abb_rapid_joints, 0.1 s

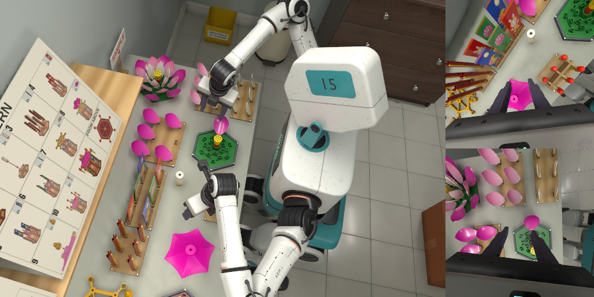R joints 143 22 -126 108 -51 74 -17, 397 -121 138, 6 -11 -99, -99 15 -8, 62. L joints 134 69 -104 134 -73 93 25, 346 260 148, 24 0 -97, -63 -76 -16, 46. Torso joints 211. Base. Camera 286 651 1265, 3 -49 -87, -96 -27 12
T_ROB_R: MoveAbsJ [142.9,21.9,-125.7,108.5,-50.9,74.1,-16.7], vmax, fine, tool0;
T_ROB_R: g_MoveTo 62.3;
T_ROB_L: MoveAbsJ [134.0,68.6,-103.8,134.3,-72.5,92.7,24.6], vmax, fine, tool0;
T_ROB_L: g_MoveTo 46.2;
Set_torso [211.5];
Set_base [0.0,0.0,0.0];

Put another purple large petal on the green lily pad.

T_ROB_R: MoveAbsJ [141.0,15.6,-128.1,98.7,-50.5,69.9,-1.0], vmax, fine, tool0;
T_ROB_L: MoveAbsJ [134.0,68.6,-103.8,134.2,-72.5,92.7,24.5], vmax, fine, tool0;
